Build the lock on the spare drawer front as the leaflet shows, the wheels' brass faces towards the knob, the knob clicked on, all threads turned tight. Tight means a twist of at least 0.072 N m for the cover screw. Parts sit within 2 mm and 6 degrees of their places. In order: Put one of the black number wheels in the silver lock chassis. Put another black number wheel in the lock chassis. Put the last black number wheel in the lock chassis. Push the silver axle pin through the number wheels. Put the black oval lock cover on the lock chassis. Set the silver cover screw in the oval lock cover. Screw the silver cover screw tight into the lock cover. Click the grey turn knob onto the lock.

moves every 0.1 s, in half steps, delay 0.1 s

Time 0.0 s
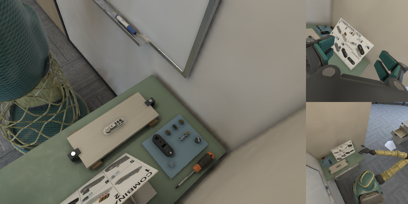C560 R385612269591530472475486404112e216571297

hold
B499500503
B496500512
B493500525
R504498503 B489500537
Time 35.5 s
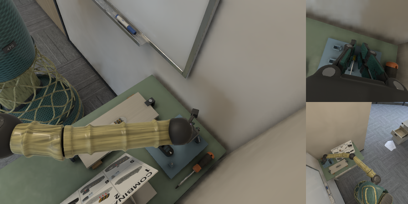C560 R558693330543582537565500424016e414633296

R500500500
hold
hold
hold
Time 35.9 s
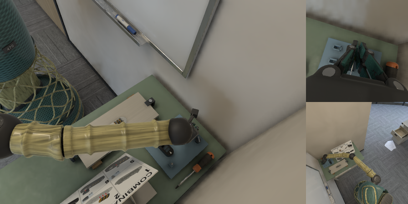C560 R557693330543582537565500424007e414633296

R500490500
R500478500
R496462501
R487452506
R464454513
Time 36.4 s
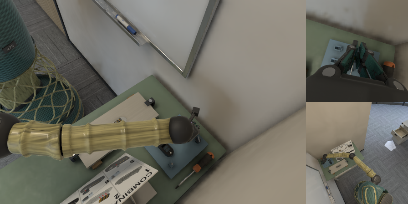C560 R557688331543582537565500424007e412628295

R439462519
R411474528e434446438
R394484535e424442437
R383490538
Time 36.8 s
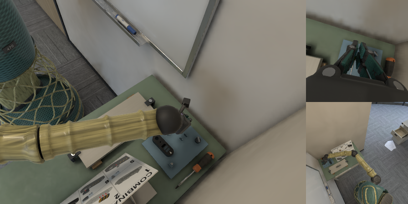C560 R541681335544582536565499424007e399616282

R381492540
R381492540
R385492538
R398500534
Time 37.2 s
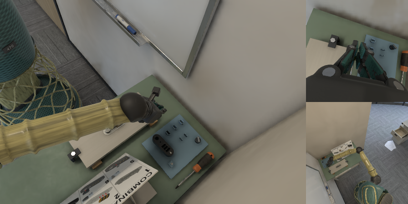C560 R515679344544582536565499424007e382606272

R417510529
R447520519
R474524510
R491522505
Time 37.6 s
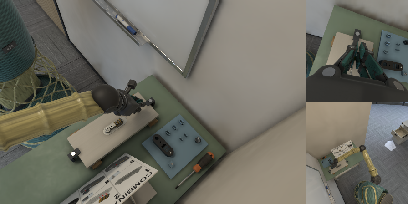C560 R500681349544582537565499424007e375603268

R498516502
hold
R500502500
hold
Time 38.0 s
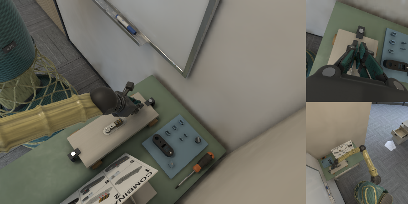C560 R499684349543582537565500424007e375604268

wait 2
R498502500
R494506497
R495506495502502498500
R495504495
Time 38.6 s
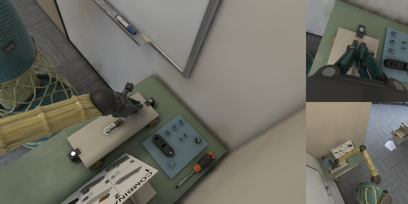C560 R498685348544582537565500424007e374604267

R495502495500500500500
R494500497
R494498497
R494498497
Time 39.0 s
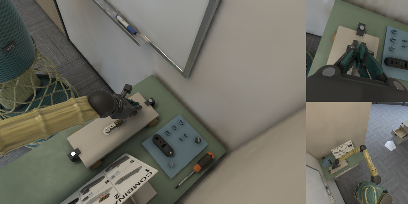C560 R497685347544582537565500424007e373604266

R494500497
R495500495
R493500493
R491500493
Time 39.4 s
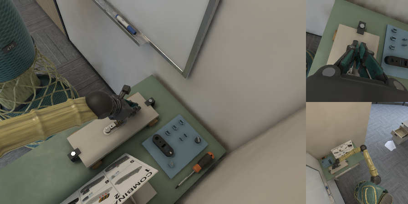C560 R496685346544582537565500424007e371604266

R491500495
R493498495
R491500493
R491500493
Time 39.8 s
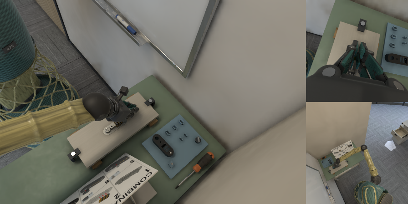C560 R494685344544582537565500424007e369605264

R491500493
R491500495
R491500495
R493498493
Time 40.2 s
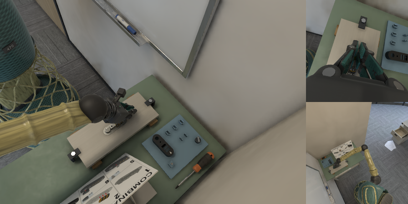C560 R492685343544582537565500424007e367605263

R493498493
R491500493
R491500493
R491500493
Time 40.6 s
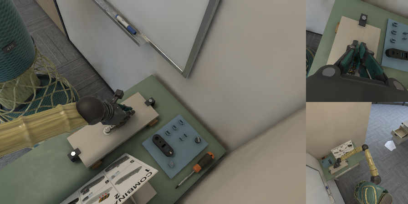C560 R490685341544582537565500424007e365605262

R493500495
hold
R500500502
hold
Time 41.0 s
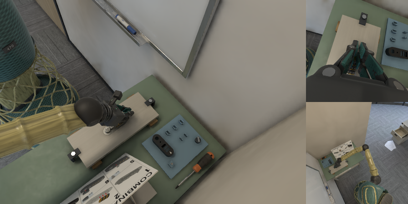C560 R489685341544582537565500424007e364605261

hold
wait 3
R500500500500500500510
R500500500500500500509
hold
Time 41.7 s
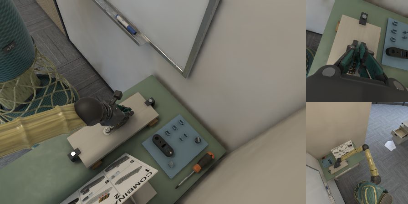C560 R489686341544582537565500424013e364605261

hold
R500494502
R502484502
R508474499500504500503
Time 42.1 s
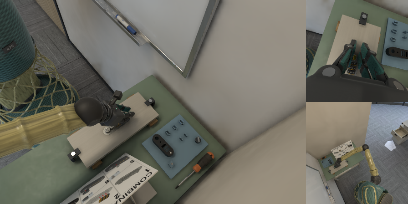C560 R489685341544582537565500424016e364605262

R515468494500512500500
R526472486500526500516
R540484473500542498500
R550494465498554498519
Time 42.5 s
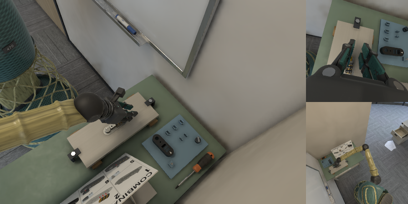C560 R494679338549582530553500415035e366596266

R554500463498558498500
R556502462498560498518
R557504458498562498500
R557504456498564498500e560466563
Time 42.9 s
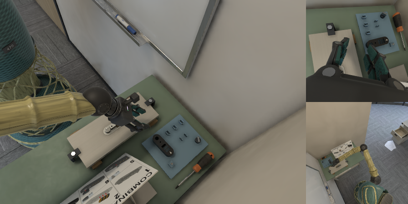C560 R506679330558581506511499401064e376582280

R557504458499566496500
R559504458499566496500
R557506458498564498500
R554508461498562498500
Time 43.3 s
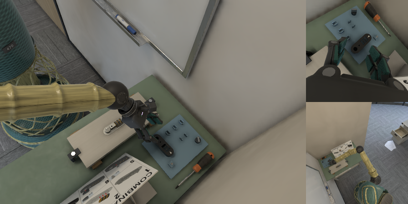C560 R519680320556580478463500407064e390580293

R548510464498556498500
R538514471498546498500
R525520481498530498500
R512522490498516500500
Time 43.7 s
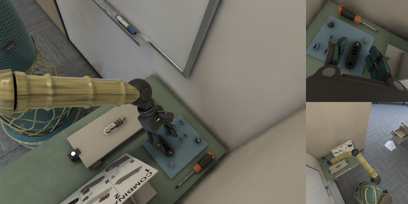C560 R529683313544579458431500428064e402584303

R505518497
R500512500
hold
hold
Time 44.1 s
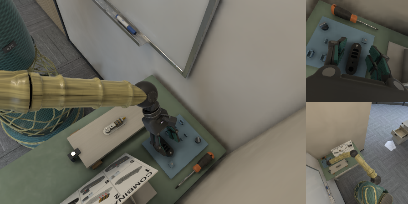C560 R530686312542579456428500431064e404586304

hold
R498508502498500500490
R497516504498502500484
R497526504
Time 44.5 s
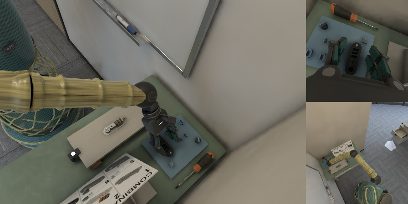C560 R529688312542579455428499431051e405587304

R498530502
R498526500
R500518500
R500510502
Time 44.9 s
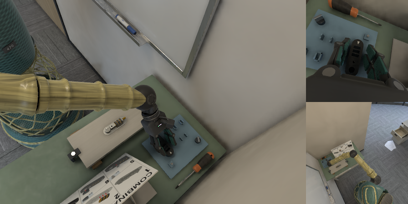C560 R529694312542579455427499431048e406589304

hold
hold
R500498500500500500460
R500500500500500500460
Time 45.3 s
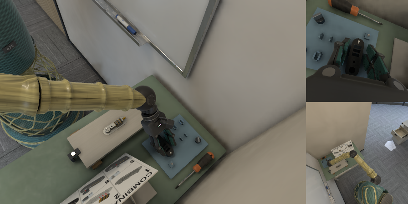C560 R529694312542579455427499431048e406589304

R500500500500500500460
R500500500500500500465
hold
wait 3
R500488500
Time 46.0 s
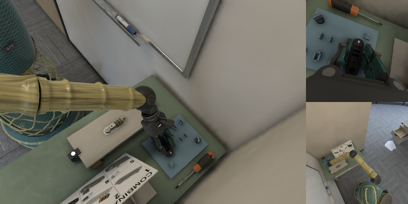C560 R529694312542579455427499431035e406589304

R498476502
R493460503500496500500
R487450506500488500500
R472450512500472500500
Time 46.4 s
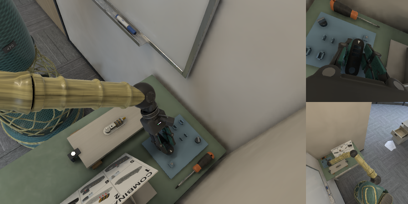C560 R528686313544579456430499428035e402585303

R453462519500456502500
R438472525500444500500
R431480531502436500500
R427482532502432502500
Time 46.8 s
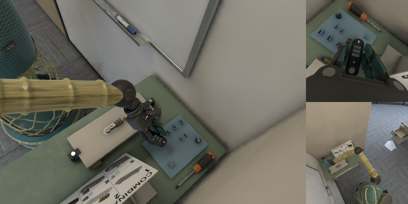C560 R515680318557578477464499407035e385578289

R427482532502432502500
R431486531502436500500
R435486527502440500500
R437486527502444500500
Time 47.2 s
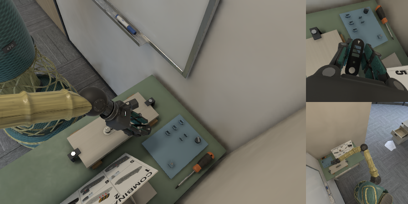C560 R499676325561579506511499401035e366579275

R439486528502446500500e430578421
R442490526500446500500e436614414
R440496522500444502500e443608429
R445502520502448502500e458584452
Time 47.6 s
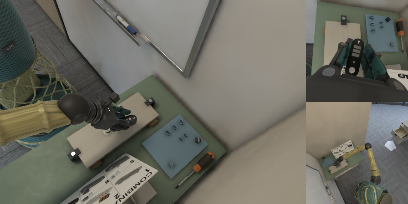C560 R486674330554579530550498414035e353597259

R461514519502464500500
R480524511502480500500
R493524505
R498516502
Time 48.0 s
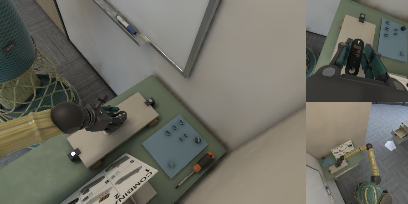C560 R480677333547579540565499424035e349606255

R500508502
hold
hold
hold
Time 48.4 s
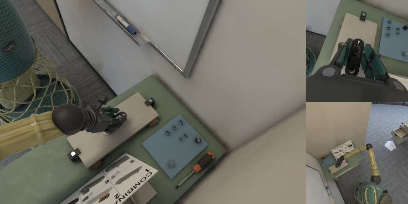C560 R480678333547579540565499424035e350606255

hold
R500504502
R500508502500498502500
R500510502
R500510500
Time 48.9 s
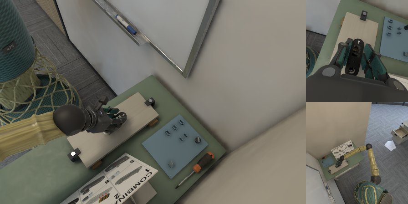C560 R480680333546579540566500425035e350607255

R498510500
R500510500
R500512502
R500512502
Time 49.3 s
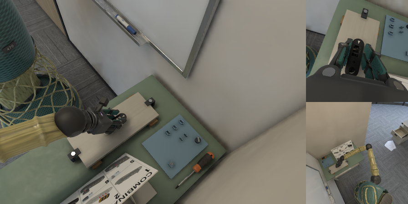C560 R480682333546579540566500425035e351608255

R500510500
R500510500
R500510502
R500510502
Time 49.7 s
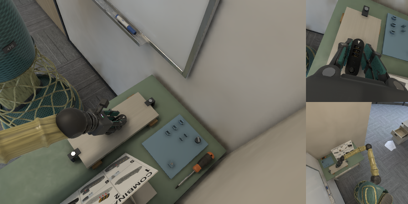C560 R480685333546579540566500425035e351609255

R500508500
R500504500
hold
hold
R500502500500500500513
